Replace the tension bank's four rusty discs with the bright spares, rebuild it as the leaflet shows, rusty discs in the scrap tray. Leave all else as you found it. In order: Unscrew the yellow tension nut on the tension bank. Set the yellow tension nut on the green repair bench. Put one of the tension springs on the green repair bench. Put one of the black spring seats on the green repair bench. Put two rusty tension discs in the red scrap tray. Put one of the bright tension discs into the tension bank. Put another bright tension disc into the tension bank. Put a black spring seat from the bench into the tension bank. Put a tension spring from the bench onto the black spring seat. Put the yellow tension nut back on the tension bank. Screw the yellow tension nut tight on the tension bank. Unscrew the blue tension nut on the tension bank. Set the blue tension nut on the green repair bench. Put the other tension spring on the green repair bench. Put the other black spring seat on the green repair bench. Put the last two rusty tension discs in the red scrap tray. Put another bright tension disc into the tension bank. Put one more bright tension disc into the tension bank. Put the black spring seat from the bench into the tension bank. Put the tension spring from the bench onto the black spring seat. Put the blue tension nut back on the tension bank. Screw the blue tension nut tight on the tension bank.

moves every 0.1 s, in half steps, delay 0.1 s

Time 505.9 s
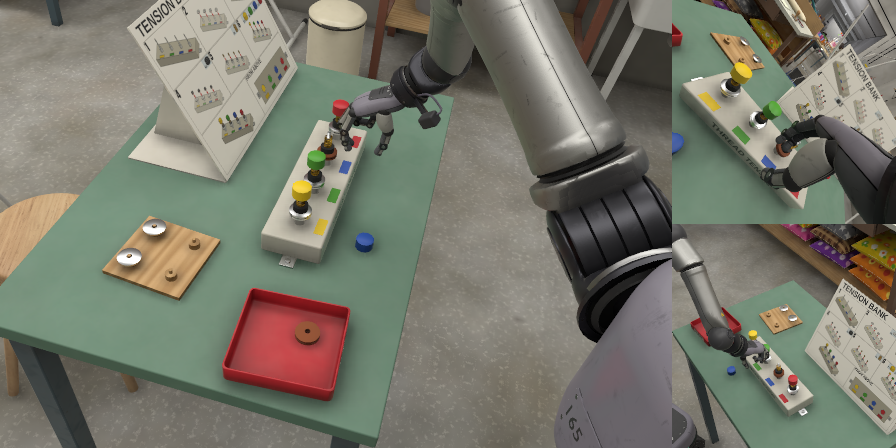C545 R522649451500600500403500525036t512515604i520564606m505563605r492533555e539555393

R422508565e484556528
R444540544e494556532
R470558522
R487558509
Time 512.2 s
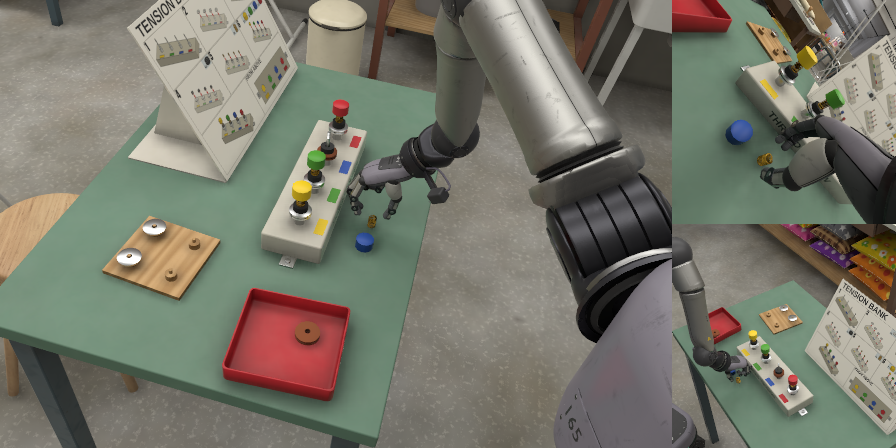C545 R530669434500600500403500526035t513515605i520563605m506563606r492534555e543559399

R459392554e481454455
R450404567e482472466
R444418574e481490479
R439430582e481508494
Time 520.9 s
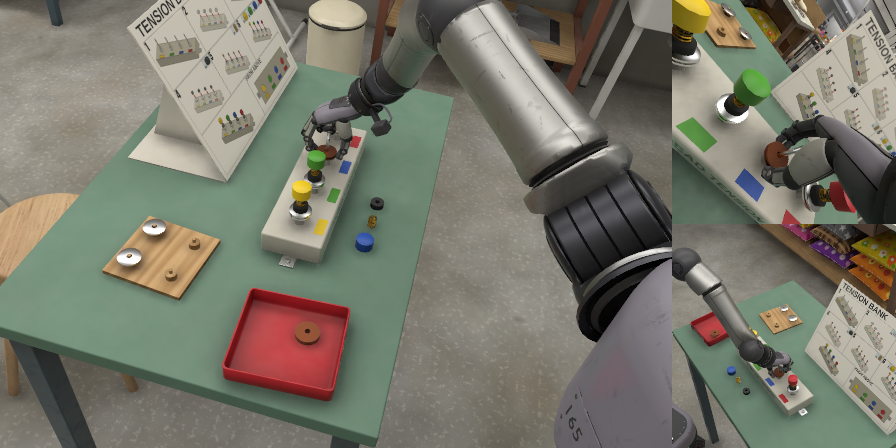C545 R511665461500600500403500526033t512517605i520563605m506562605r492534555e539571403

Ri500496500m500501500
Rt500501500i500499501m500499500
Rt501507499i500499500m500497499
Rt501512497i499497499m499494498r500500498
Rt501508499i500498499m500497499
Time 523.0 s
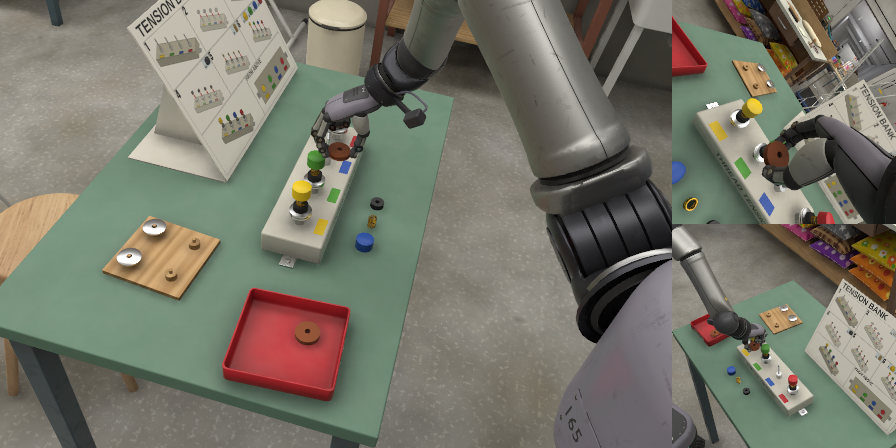C545 R515648432500600500400500503029t512518605i520560605m505560605r492536547e538548385

R499540348500468500500
R493540349500468500500
R488540349500468500500e497492485
R482542350500466500500
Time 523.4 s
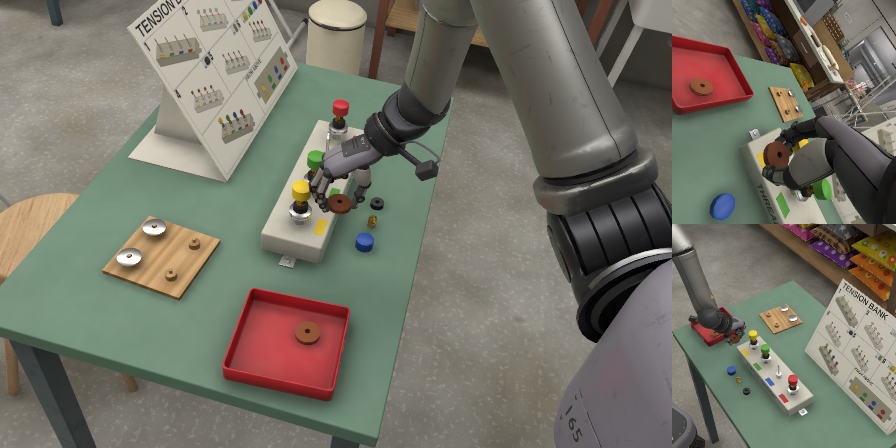C545 R514655409500600501401500486029t512518605i520560605m505560605r492536547e537545381

R478542351498466499500
R472542352498468499500
R468540353498468499500
R464542355500468500500
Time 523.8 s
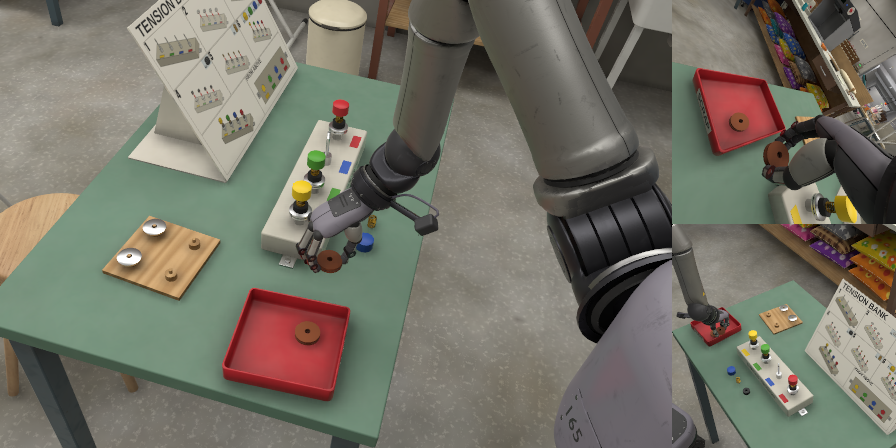C545 R511661386500600500405500469029t512518605i520560605m505560605r492536547e534546379

R463544362500468500500
R468552387499472502500
R477558417499478502500
R487558451
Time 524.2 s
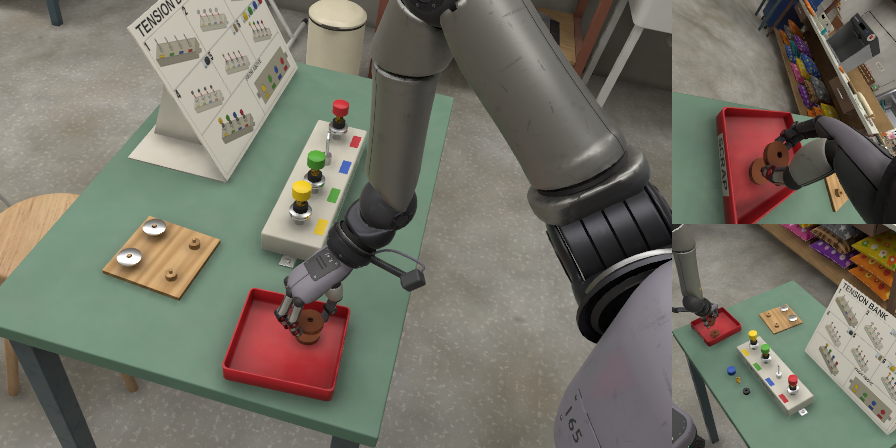C545 R505669366500600501411501454029t512518605i520560605m505560605r492536547e524553375

R494552476
R498536490
hold
R500506497500500500500
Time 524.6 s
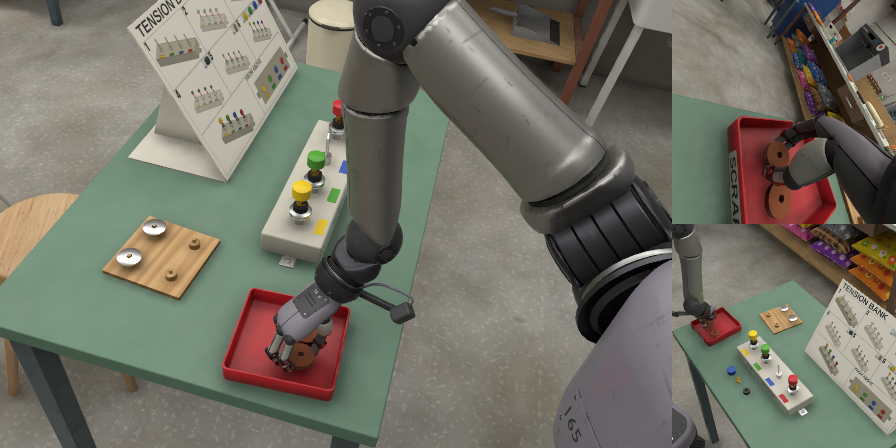C545 R504677362500600500413500450029t512518605i520560605m505560605r492536547e519560375

R501500498
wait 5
R501498498
hold
hold
Rt500507499i500496499m500496499
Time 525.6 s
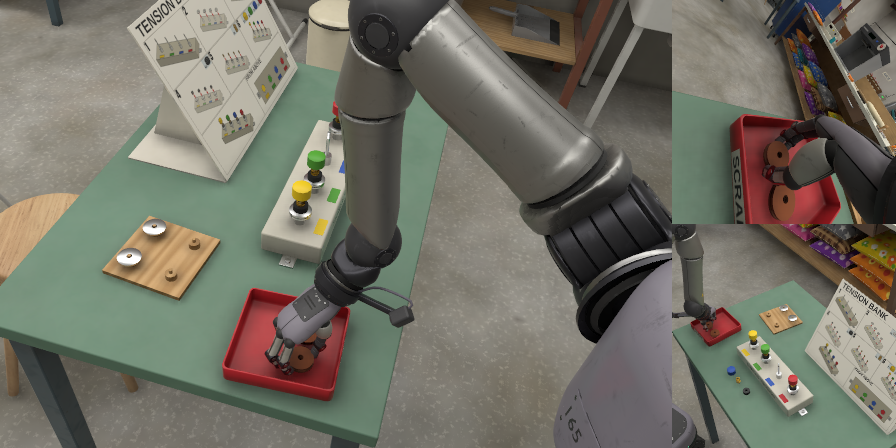C545 R504677362500600500413500450029t512518605i520560605m505560605r492536547e519560375

Rt500501500i500499500m500499500
Rt500499500i500502500m500502500
Rt500498500i500503500m500503500
Rt500497500i500504500m500504500
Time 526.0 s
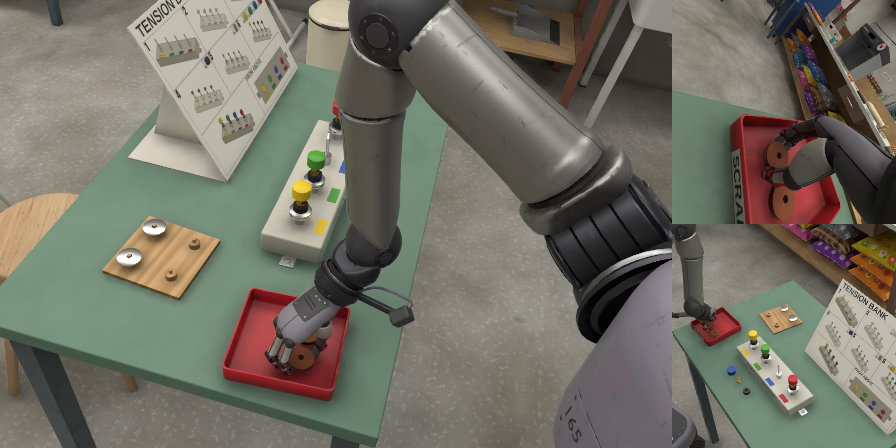C545 R504677362500600500413500450033t512516605i520562605m505562606r492536547e519560375

Rt500495500i500505500m500505500r500499502
Rr500499504
Ri500502500r500498505
Rt501499500r500499505
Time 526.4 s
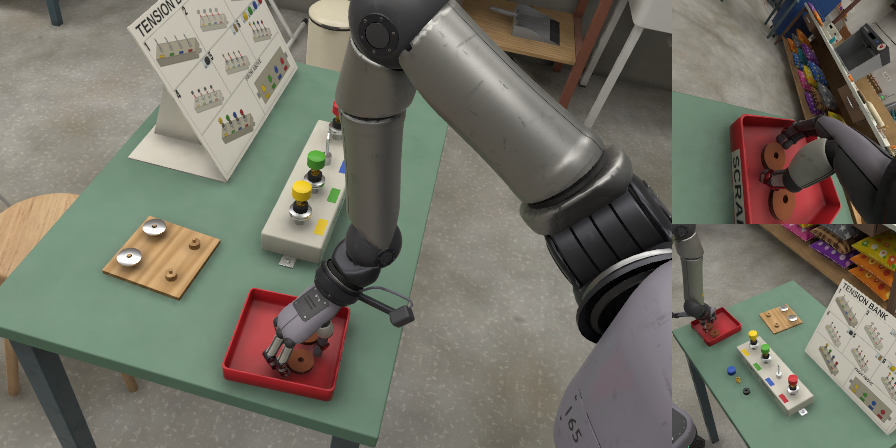C545 R504677362500600500413500450042t512512605i520566605m506566606r492535551e519560375

Rr500499504
R501488498500502500500r500500503
R500468500500504500500
R485448508500514500500
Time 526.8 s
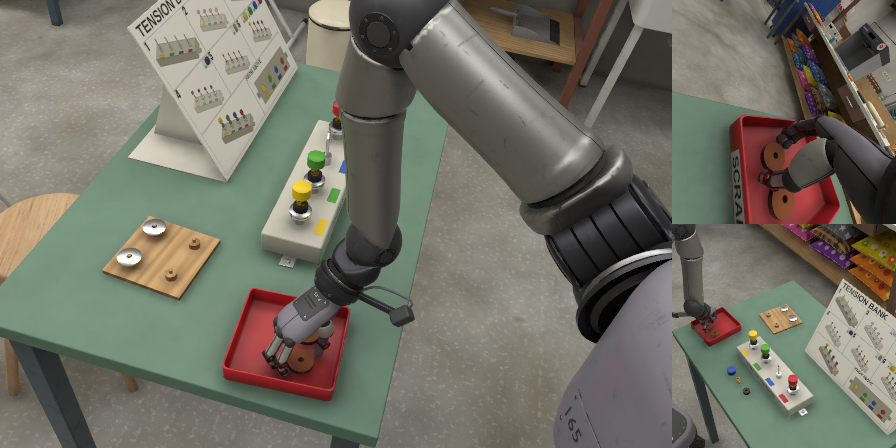C545 R504676362500600500413500451042t513512605i520566605m506567606r492534555e520558375

R458438524500526500500
R431444540500538500500
R405462555500546500500
R393480563500550500500
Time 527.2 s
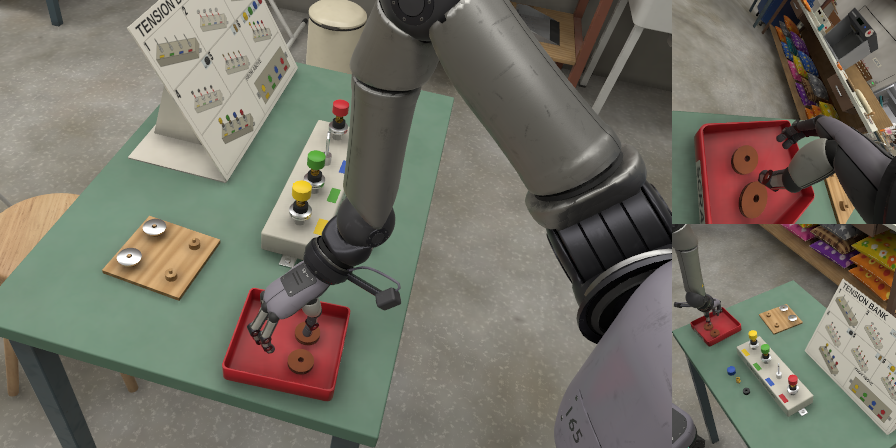C545 R495668367500600500406500466042t513512605i520566605m506567606r492534555e525551373

R386492568500550500500
R383498568500552500500
R383500568502552501500
R383500568502552501500
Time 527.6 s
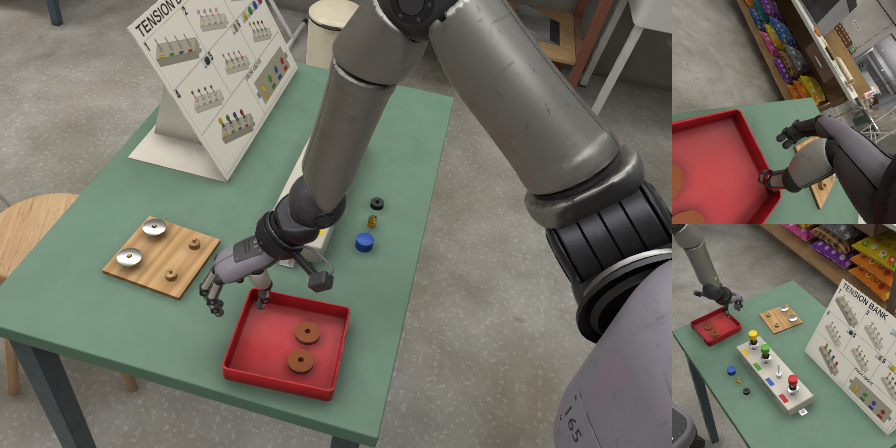C545 R477667378501600500400501493042t513512605i520566605m506567606r492534555e523553374

R383500568502550501500
R383500568502550501500
R383500568502550501500
R383500568502550501500
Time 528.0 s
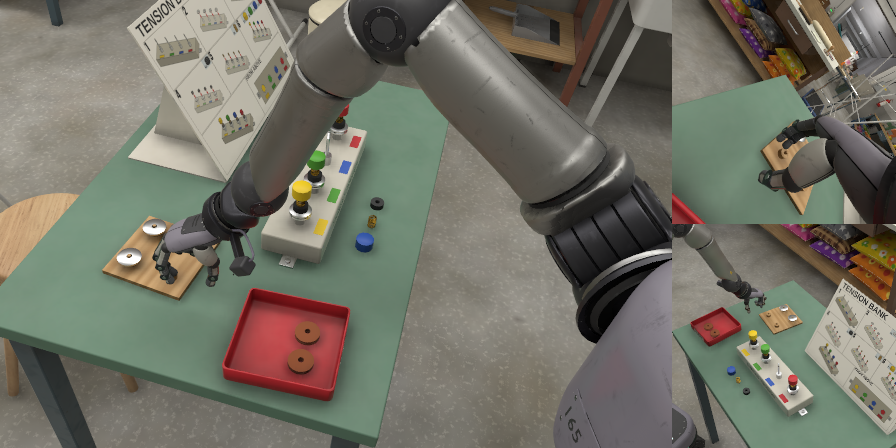C545 R459667389501600500402501520042t513512605i520566605m506567606r492534555e517560372

R384500566500550503500
R395500560500546503500
R416500549500538503500
R440500533502528501500
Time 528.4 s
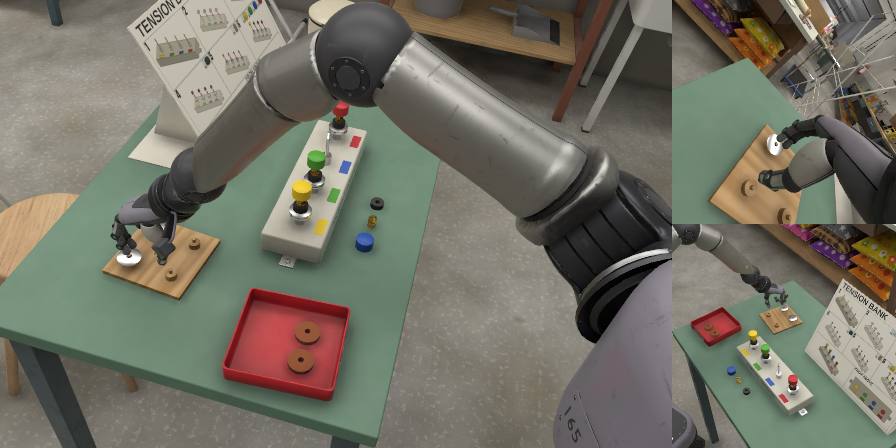C545 R442668399500600500410501544042t513512605i520566605m506567606r492534555e511570370

R466498518
hold
hold
hold
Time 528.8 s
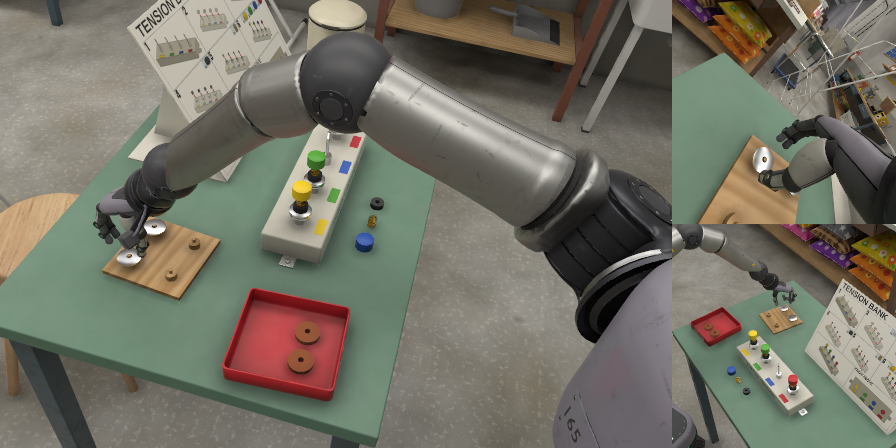C545 R437668402500600500413500550042t513512605i520566605m506567606r492534555e509574369

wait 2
R503512500
R503528500
R501538498
R501540498
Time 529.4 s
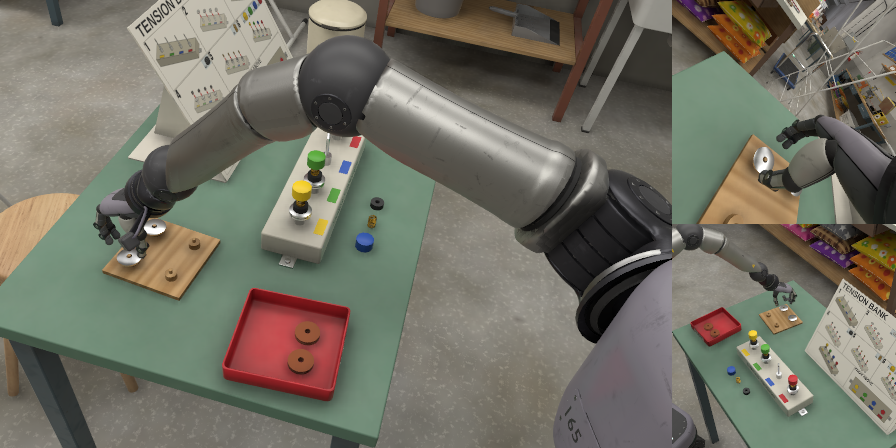C545 R437670402500600500413500550042t513512605i520566605m506567606r492534555e508577369

R501528498
hold
R503504497
hold
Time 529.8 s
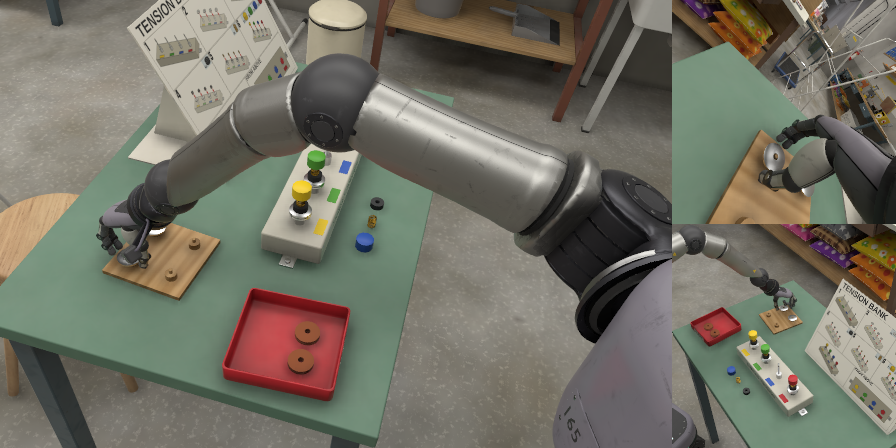C545 R437675402500600500413500550042t513512605i520566605m506567606r492534555e508580369

hold
hold
Rt500505500i500496500m500495500
Rt500511500i500489500m500489500
Rt500505499i500498500m500497499
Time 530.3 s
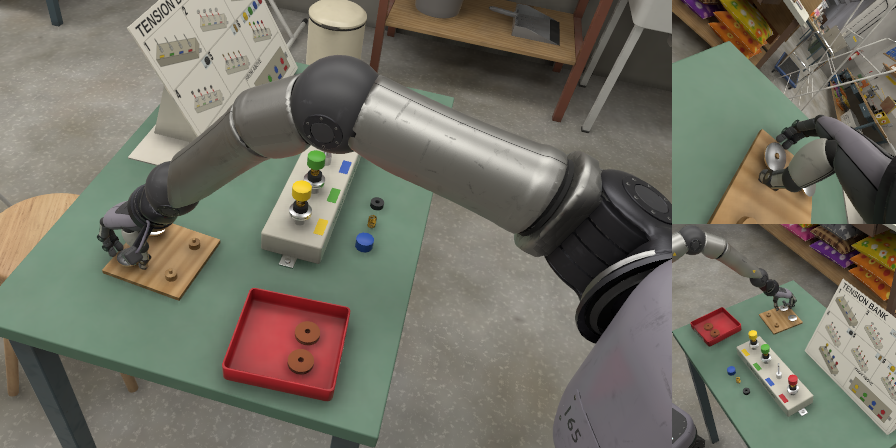C545 R437675402500600500413500550034t513515605i520563605m506562606r492534555e507580369

Rt500502500i500498500m500497500
Rt500505499i499497499m500497499
Rt501511498i499493499m500492498r500500498
Rt501518496i499490498m499490497
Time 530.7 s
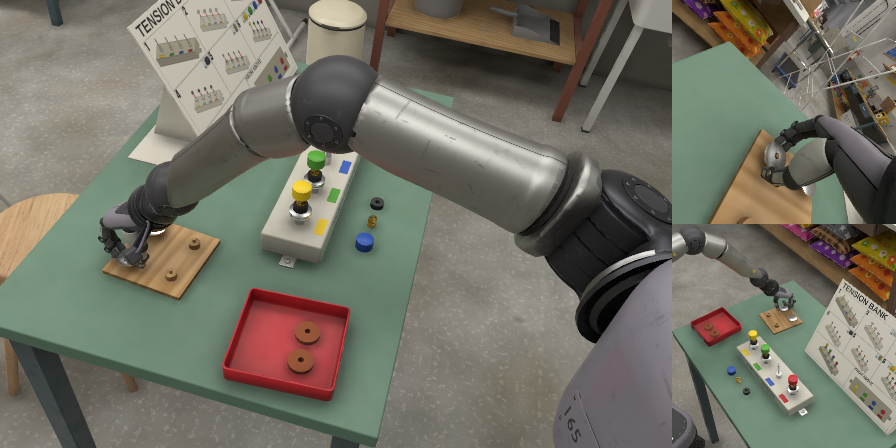C545 R437675402500600500413500550030t513517605i520560605m506560605r492534555e507580369

Rt501518495r500500497
R501494498
R503478500r500500498
R504456501i499491498r500500498
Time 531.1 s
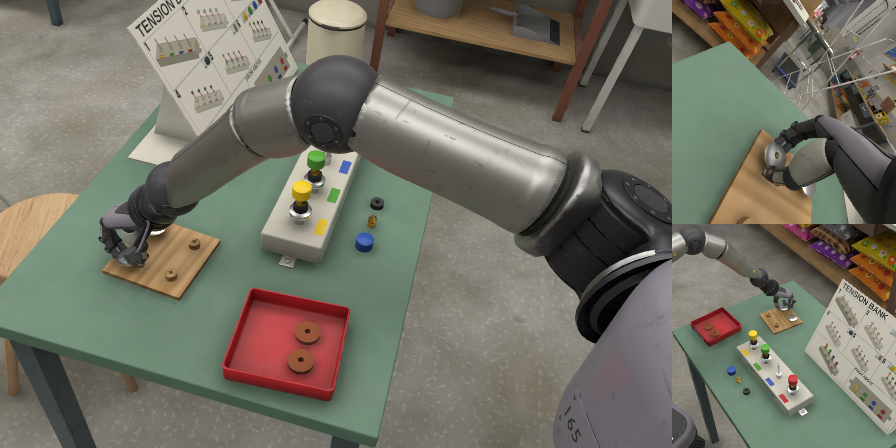C545 R437675402500600500413500550028t513518604i520560605m505559605r492534552e508579369

R521430513500496500500r500500498
R539412528500494500500
R567416550500492500500r500501498
R589432569500490500500
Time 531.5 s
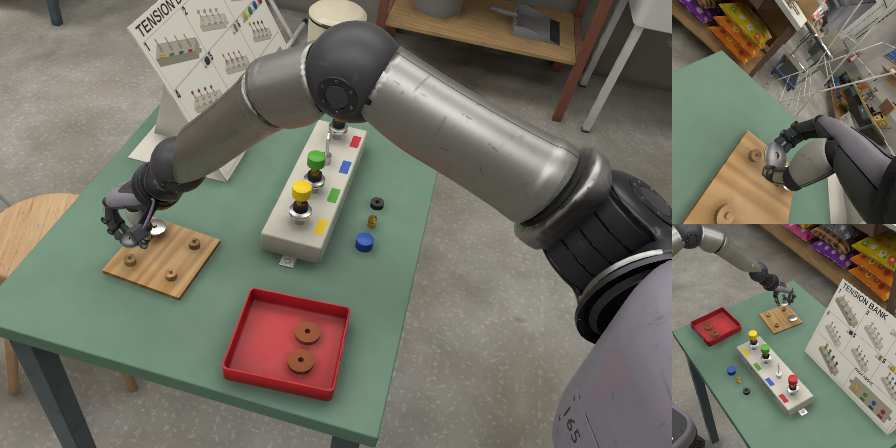C545 R442663406500600501412500548028t513518604i520559605m505559605r492534550e513569373

R604450579498490499500
R610464584498490499500t501517496r500501498
R612472584498488499500
R615476584500488500500
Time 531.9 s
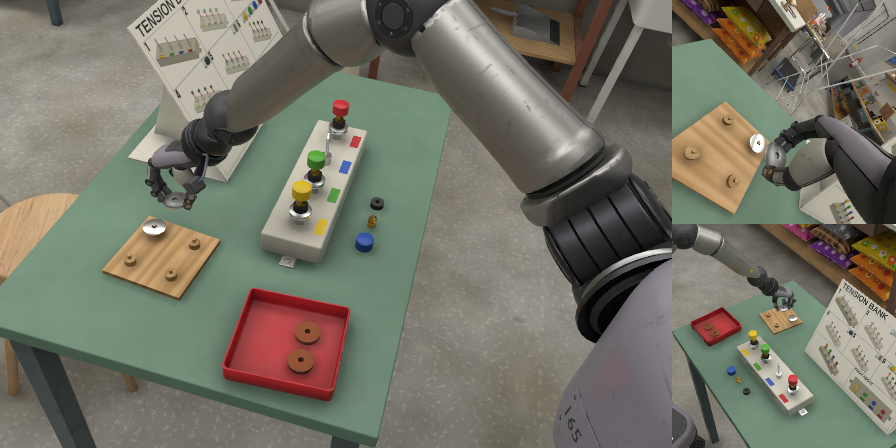C545 R458656419500600500410500543028t512518604i520559605m505559605r492536547e528560387

R615478584500488500500
R612480581500490500500
R593484567498492499500
R570488550498492499500
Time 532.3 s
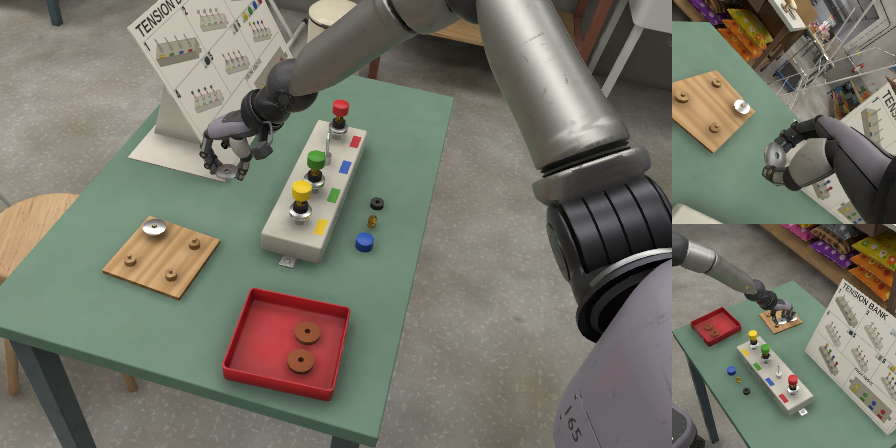C545 R475653432500600500408500538028t512518604i520559605m505559605r492536547e548559401

R554492536e560510528
R545492531500494500500e532498509
R545490531e512486495
R545488536501496498500e504482490
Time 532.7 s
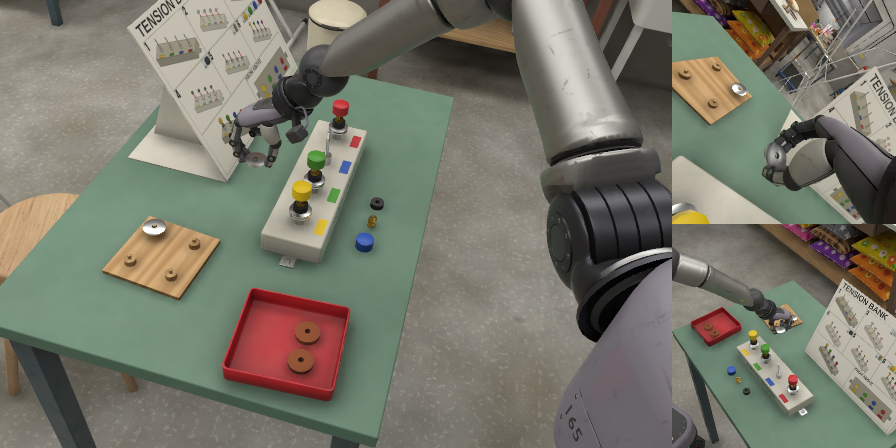C545 R483652438500600499406500535028t512518604i520559605m505559605r492536547e555560404

R551486542501496498500e500480487
R556484546503494500500e501482490
R560484550502494501500e502486491
R574480561502492501500e505490494
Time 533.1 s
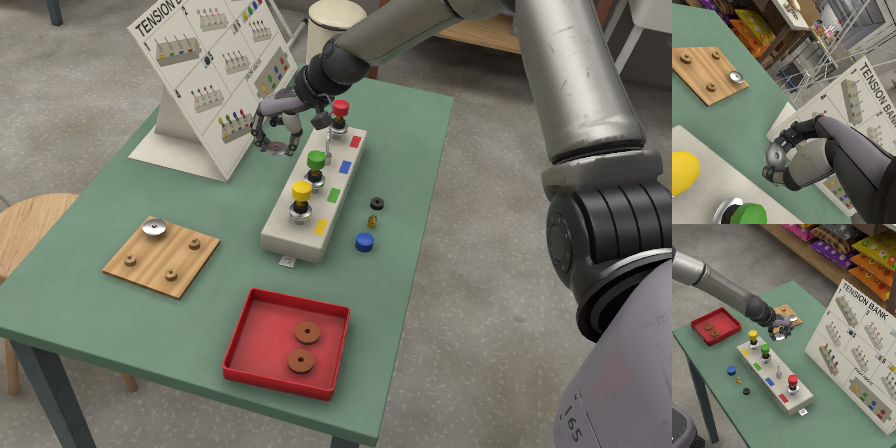C545 R492650445501600500405501533028t512518604i520559605m505559605r492536547e556557402

R589478572502490501500e507496498
R595482577502490501500e509504505
R590492573502490501500e504514511
R568510553e495522515
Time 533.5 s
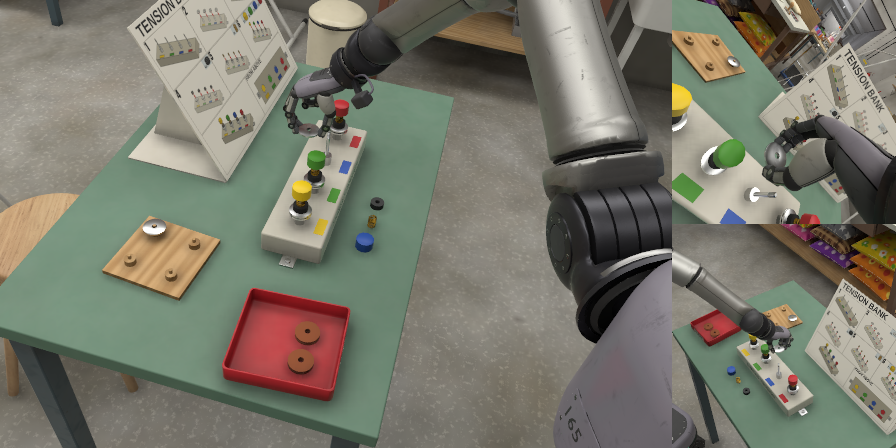C545 R506648456500600500404500528028t512518604i520559605m505559605r492536547e557557403

R543524532e488526514
hold
R507514504
R503504500
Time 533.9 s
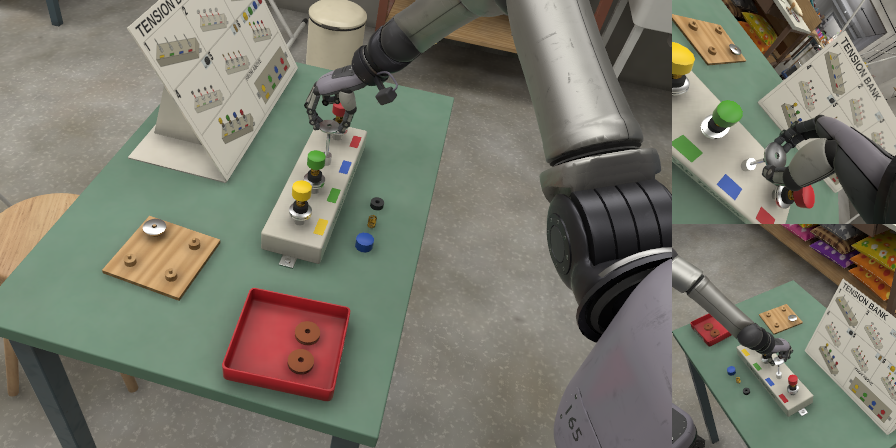C545 R511651461500600500404500526028t512518604i520559605m505559605r492536547e556559404

hold
hold
hold
R500506497
R500512497e492510503
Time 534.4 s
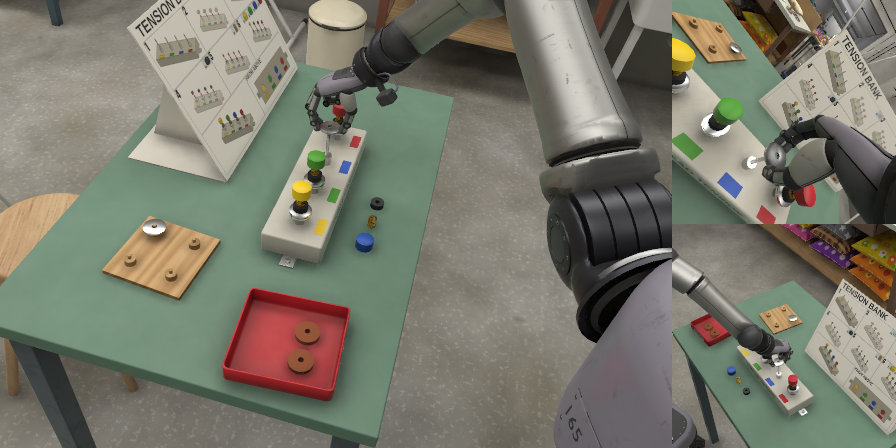C545 R511651461500600500404500526028t512518604i520559605m505559605r492536547e556560404

R500516497e488514505
R500518497e486514504
R500524497e483518504
R500530497e481524507
